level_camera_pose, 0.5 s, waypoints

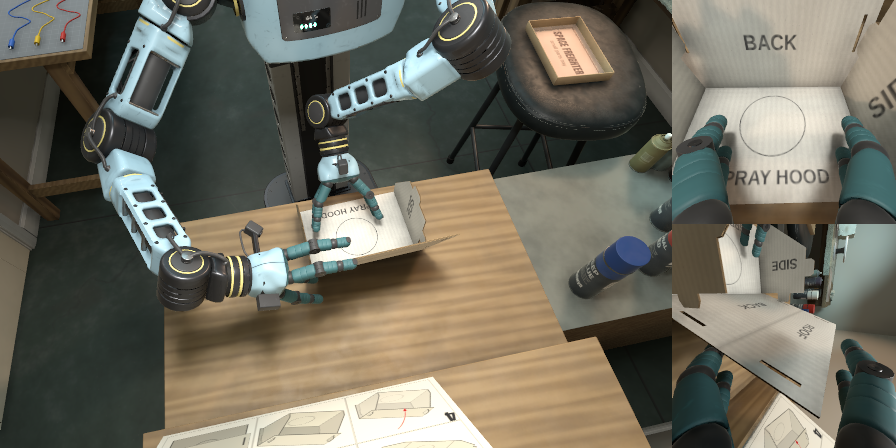R -20 635 256, 88 43 21, 41 -90 10, 112, tips 19 -67 131, 19 66 131, -19 66 131, -19 -66 131. L 12 774 435, 17 64 -75, -98 0 -22, 112, tips 19 66 131, 19 -66 131, -19 -66 131, -19 66 131. Base. Camera 801, -1 88 48, 100 1 0
R495659314588543521541410510112t500500500i500500500m500500500r500500500 L503694359517564425402500478112t500500500i500500500m500500500r500500500 B500500500

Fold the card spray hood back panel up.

R494658317588542521541409510112t500501500m500499500r500501500 L503695359516564425402500479112m500505501r500501500
